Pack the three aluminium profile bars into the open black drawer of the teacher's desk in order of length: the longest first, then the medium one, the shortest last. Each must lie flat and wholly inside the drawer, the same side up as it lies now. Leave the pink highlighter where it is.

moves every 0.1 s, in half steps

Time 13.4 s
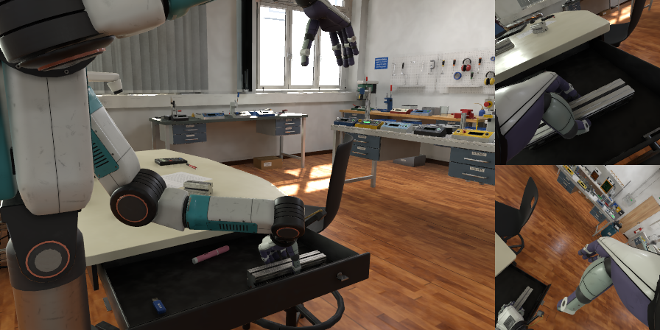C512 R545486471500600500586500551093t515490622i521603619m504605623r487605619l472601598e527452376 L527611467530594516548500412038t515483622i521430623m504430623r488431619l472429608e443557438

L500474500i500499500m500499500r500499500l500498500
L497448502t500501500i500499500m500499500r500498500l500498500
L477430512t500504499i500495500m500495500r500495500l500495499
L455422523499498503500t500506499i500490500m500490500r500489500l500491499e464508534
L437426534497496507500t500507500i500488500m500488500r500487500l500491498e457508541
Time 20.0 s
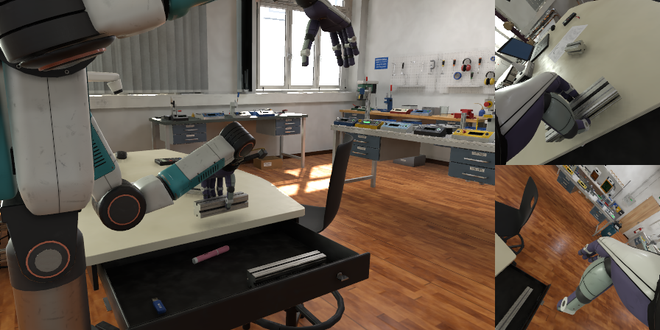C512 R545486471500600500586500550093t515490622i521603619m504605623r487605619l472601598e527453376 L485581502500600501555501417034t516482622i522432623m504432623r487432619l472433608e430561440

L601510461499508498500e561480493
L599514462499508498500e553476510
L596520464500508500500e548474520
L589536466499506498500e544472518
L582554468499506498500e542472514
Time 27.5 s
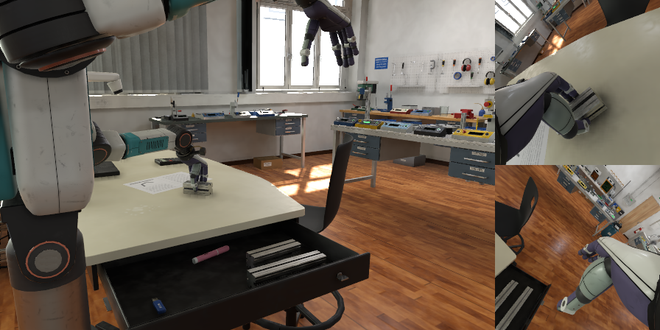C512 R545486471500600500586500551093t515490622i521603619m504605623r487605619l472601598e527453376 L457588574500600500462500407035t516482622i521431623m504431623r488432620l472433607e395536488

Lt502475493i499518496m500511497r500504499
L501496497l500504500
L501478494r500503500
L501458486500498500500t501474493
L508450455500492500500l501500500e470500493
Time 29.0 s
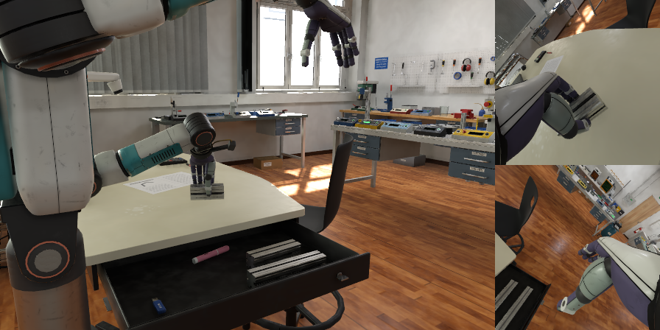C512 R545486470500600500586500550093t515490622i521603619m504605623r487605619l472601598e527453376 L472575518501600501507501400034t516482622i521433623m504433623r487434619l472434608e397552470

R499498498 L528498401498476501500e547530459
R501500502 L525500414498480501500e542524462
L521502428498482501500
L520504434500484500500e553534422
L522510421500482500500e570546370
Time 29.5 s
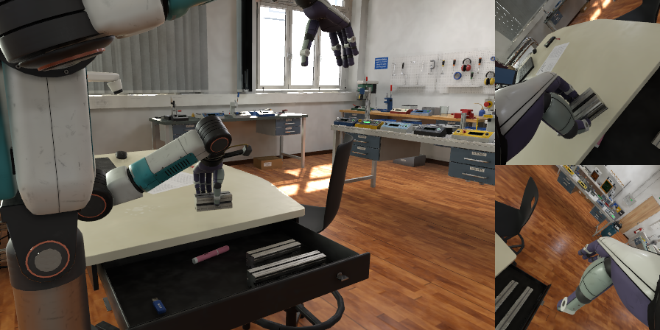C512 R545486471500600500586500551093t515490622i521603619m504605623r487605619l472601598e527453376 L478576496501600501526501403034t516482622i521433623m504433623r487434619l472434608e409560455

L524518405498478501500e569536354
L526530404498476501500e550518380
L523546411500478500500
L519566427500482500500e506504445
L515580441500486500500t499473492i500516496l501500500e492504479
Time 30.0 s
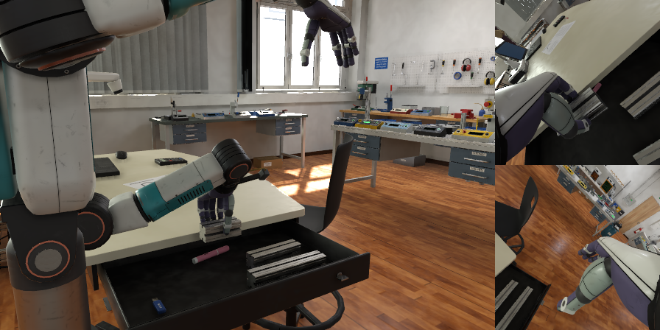C512 R545486471500600500586500551093t515490622i521603619m504605623r487605619l472601598e527452376 L484590473500600500545500410034t516482622i521433623m504433623r487434619l472434608e420566427

L511582460500492500500e487502494
L504578479e489502490
L501564490e491502489
L500546496e497502495
L500522500
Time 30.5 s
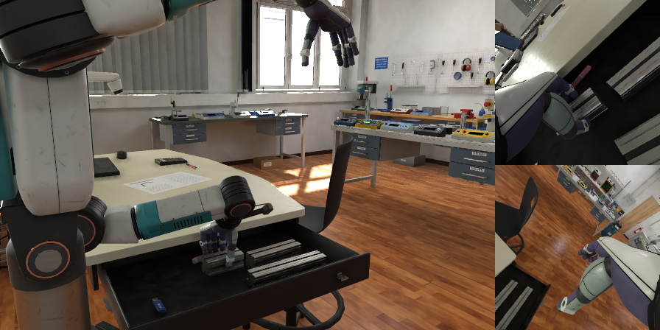C512 R545486471500600500586500551093t515490622i521603619m504605623r487605619l472601598e527453376 L485607468500600501547500412034t515482622i521433623m504433623r487434619l473434608e417566424

L498506501
hold
hold
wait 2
L502498499
hold
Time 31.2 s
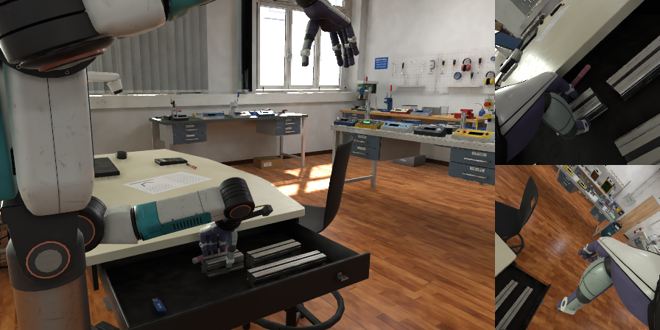C512 R545486471500600500586500551093t515490622i521603619m504605623r487605619l472601598e527453376 L485608468500600500547500411034t515482622i521433623m504433623r487434619l473434608e417566424

hold
L500498500
hold
R499498498 L500498500500498500500
R503500498 L502502499
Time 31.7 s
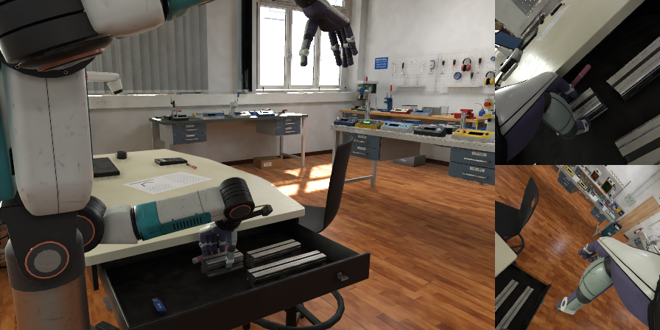C512 R545486471500600500586500551093t515490622i521603619m504605623r487605619l472601598e527453376 L485608468500600500547500412034t515482622i521433623m504433623r487434619l473434608e417566424

L502506499t501473492l499500500
L500508500
L500508500
L499510498
R498498501 L497510499
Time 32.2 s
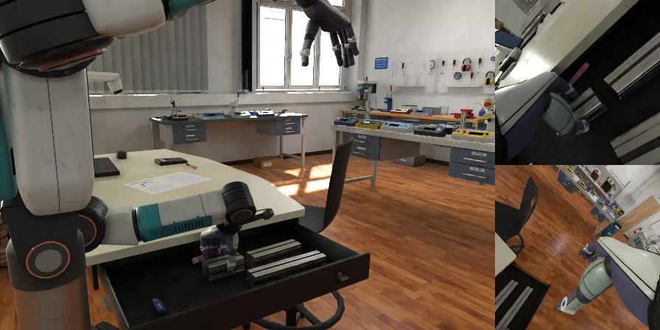C512 R545486471500600500586500551093t515490622i521603619m504605623r487605619l472601598e527453376 L486610468500600500547500412034t515482622i521433623m504433623r487434619l472434608e417566424

L497510499
L498508501
L500508500
L499510498
L500498500
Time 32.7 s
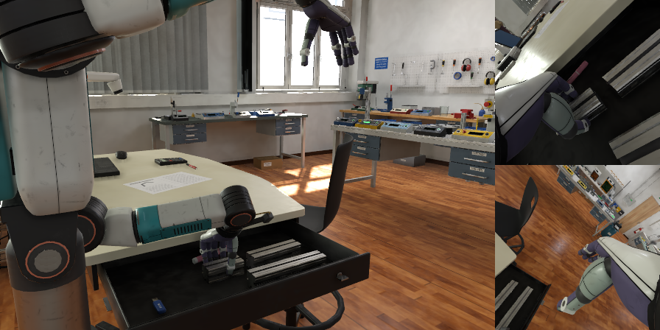C512 R545485470500600500586500551093t515490622i521603619m504605623r487605619l472601598e527452376 L485612468501600501547500412034t515482622i521433623m504433623r487433619l472433608e417566424

hold
hold
L499498498
hold
hold
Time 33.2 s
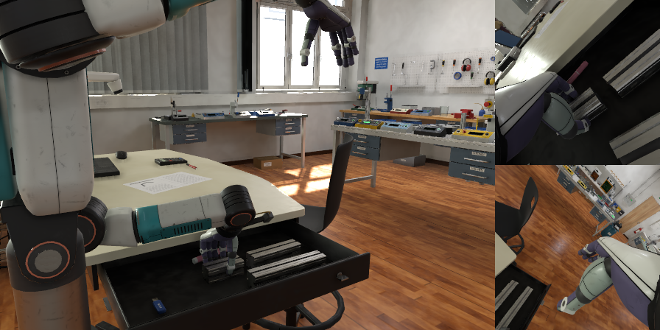C512 R545486471500600500586500551093t515490622i521603619m504605623r487605619l472601598e527453376 L485612468500600500547500412034t515482622i521433623m504433623r487433619l472433608e417566424

Le497500514
Le491500546
Le486496572
Lt502473492r501503499l501501500e488490580
L500498500e493486580
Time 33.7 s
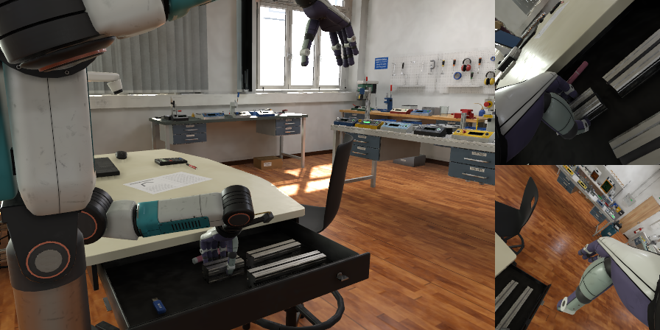C512 R545486471500600500586500551093t515490622i521603619m504605623r487605619l472601598e527452376 L485612468500600501547501412034t515482622i521433623m504433623r487433619l472434608e415565437

Le498482577
Le501480574
Le506476571
Le509472567
Le512468565
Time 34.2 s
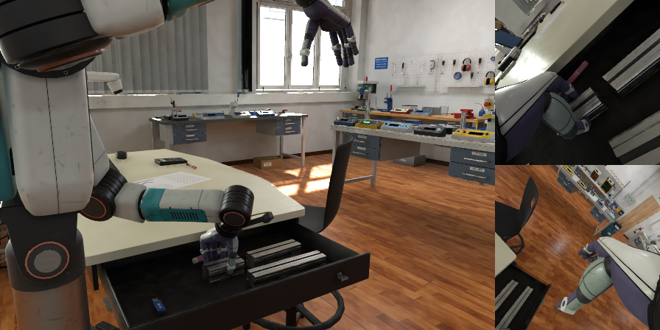C512 R545486471500600500586500551093t515490622i521603619m504605623r487605619l472601598e526453376 L486612468500600501547501412034t515482622i521433623m504433623r488433619l472434608e416559457

L499498498498502501500e516466563
Le520464558
Le522462555
Le524460551
R501498497 Le528458546
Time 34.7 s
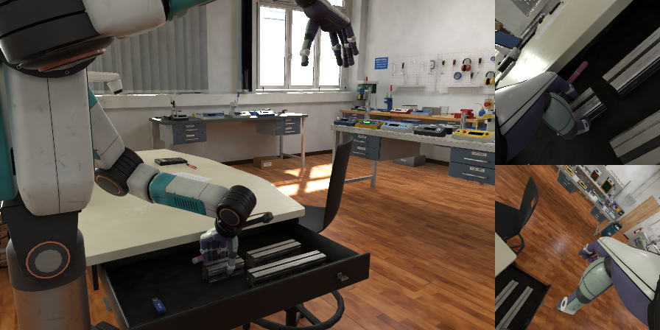C512 R545486471500600500586500551093t515490622i521603619m504605623r487605619l472601598e527453376 L485612468500600501547501412034t515482622i521433623m504433623r488433619l472434608e422549473

Le532456544
Le532454541
Le535454537
Le536452532
Le538450528
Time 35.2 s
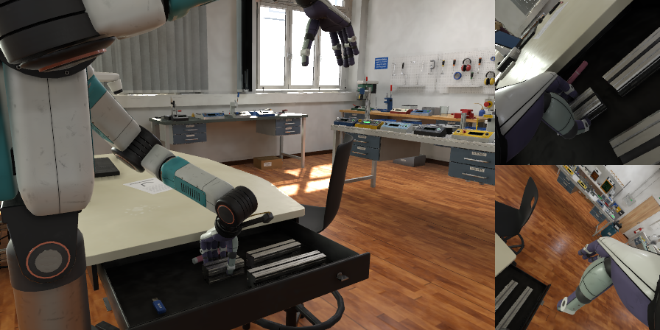C512 R545485471500600500586500551093t515490622i521603619m504605623r487605619l472601598e527452376 L485612468500600501547500412034t515482622i521433623m504433623r488433619l472434608e431537483

Le542450523
Le545450519
Le547448516
Lt502473492l499500500e548446510
L499500498t501479495i499512497m500506498r500502500e545450505
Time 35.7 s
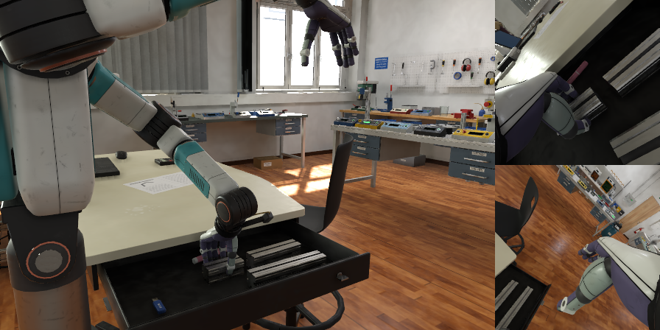C512 R545486471500600500586500551093t515490622i521603619m504605623r487605619l472601598e527453376 L485612468500600500547500412034t515482622i521433623m504433623r488433619l472434608e443522488

R499500498 L500500500t500493499i500504499m500502499r500501500e529470501
R502502499 L503500501t500501500i500499500m500499500r500499500l501500500e511492498
Ll501499500e503500498
L502494499t500501500m500499500r500499500
R500498500 L499474498i500499500m500499500r500499500l500498500
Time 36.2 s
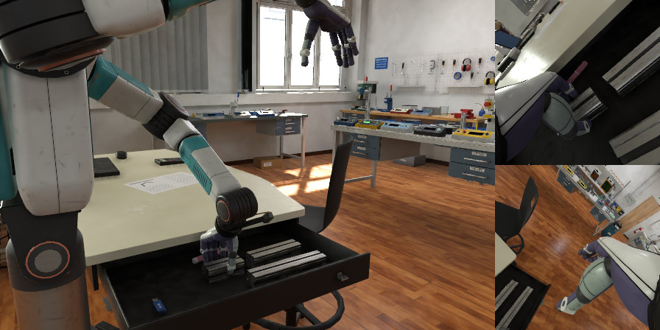C512 R545486471500600500586500551093t515490622i521603619m504605623r487605619l472601598e527453376 L485612468500600500547500412038t515485622i521431623m504431623r488432619l473433608e447518488

R500498500 L499448498t500502500i500497500m500497500r500497500l500496500
R496498500 L499422498t500505500i500491500m500492500r500491500l500491500
L501404494t500506500i500489500m500488500r500488500l500488499e497448525
L505400490t500507500i500488500m500487500r500487500l500487498e503448520
R502500499 L509404485t500508500i500489500m500488500r500488500l500487497e506456513
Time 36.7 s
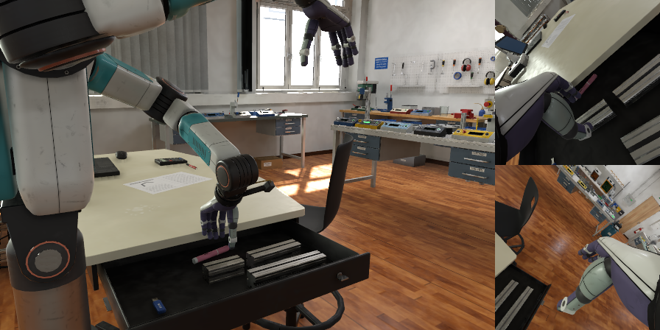C512 R545485471500600500586500551093t515490622i521603619m504605623r487605619l472601598e527452376 L486590467500600500547500411057t515491622i521419623m504419623r488420619l472420607e446507494

R502500499 L511420484t500509500i500489499m500489500r499488500l500489497e509466506
L509440485t500509500i500490498m500489500r500489500l500490496e509474504
L504468491t500510500i500490498m500489500r500489500l499490496
L500490496t500510500i500490498m500489500r500490500l500492496
Li500491498m500490500r500490500l499492496
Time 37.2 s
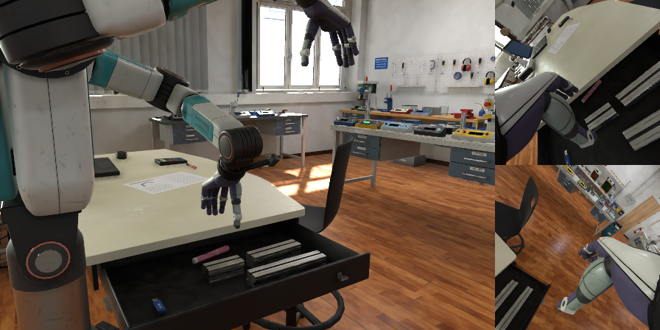C512 R545486471500600500586500551093t515490622i521603619m504605623r487605619l472601598e527453376 L488577464500600500547500412089t515506622i521402621m504401623r488401620l472403601e447502495

hold
L500500500
hold
hold
L499500498
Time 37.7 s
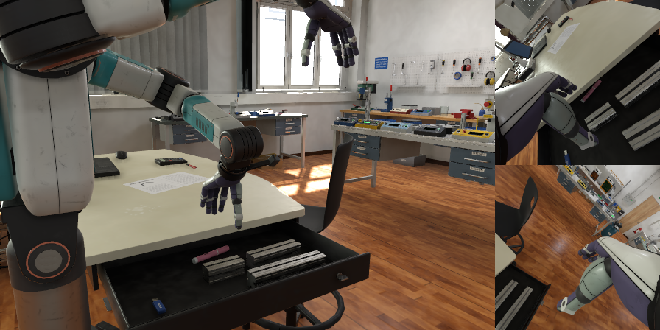C512 R545486470500600500586500550093t515490622i521603619m504605623r487605619l472601598e527453376 L488577464500600500546500411093t515510622i522397619m504395623r488395620l471398598e447502495

R499498498
R500500500
hold
R498498501
hold
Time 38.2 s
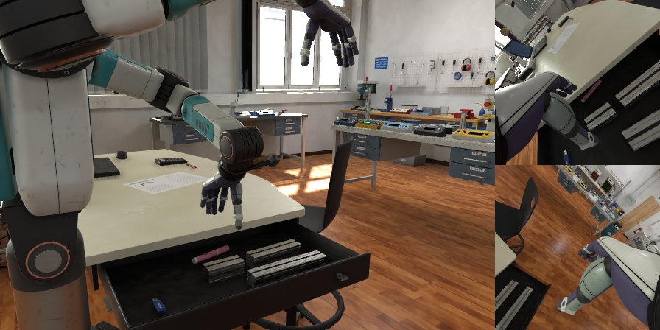C512 R545485471500600500586500551093t515490622i521603619m504605623r487605619l472601598e527453376 L488577464500600500547500412093t515510622i522397619m504395623r488395620l471398598e447502495

hold
R501500497
hold
hold
hold
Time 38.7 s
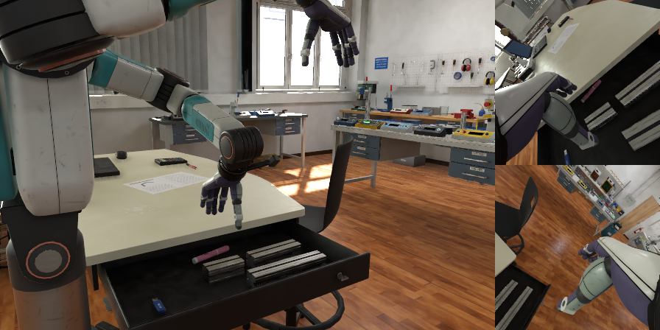C512 R545486471500600500586500551093t515490622i521603619m504605623r487605619l472601598e527453376 L488577464500600500547500412093t515510622i522397619m504395623r488395620l471398598e447502495

hold
hold
hold
hold
hold
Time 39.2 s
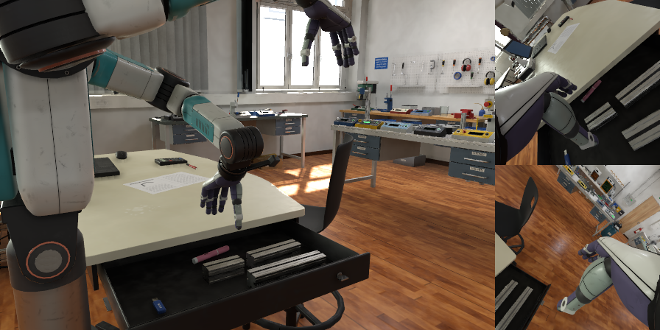C512 R545486471500600500586500551093t515490622i521603619m504605623r487605619l472601598e527453376 L488577464500600500547500412093t515510622i522397619m504395623r488395620l471398598e447502495

hold
hold
hold
hold
hold
hold
hold
hold
hold
hold
R497498499
R502500499
hold
hold
hold
hold
hold
hold
hold
hold
hold
hold
hold
hold
hold
hold
hold
hold
hold
hold
R497498499
R499500503
hold
R497498499
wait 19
R498498497
hold
R502500499
hold
hold
R499498498
hold
hold
R498500501
hold
hold
hold
hold
hold
hold
hold
hold
hold
hold
hold
hold
hold
hold
R498500501
hold
hold
hold
hold
R500498500
R501498497
hold
hold
hold
hold
hold
hold
hold
hold
hold
hold
R497498499
hold
R500500500 L500500500
L503500501
R502500499
hold
hold
hold
hold
hold
hold
hold
hold
hold
hold
hold
hold
hold
L497498499
hold
L498500501
hold
R499498498
hold
hold
hold
hold
hold
hold
hold
hold
hold
hold
hold
hold
L499498498
hold
hold
hold
hold
hold
hold
R498500501
hold
hold
R499498498
done
